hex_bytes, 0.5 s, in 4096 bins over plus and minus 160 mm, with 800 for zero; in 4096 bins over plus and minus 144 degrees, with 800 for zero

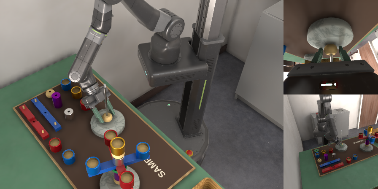R -126 1081 893, 46 75 -47, 71 0 70, 53. Base. Camera 1147, 2 73 69, 100 -2 0

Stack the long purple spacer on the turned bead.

7328027188008008007E8800800800
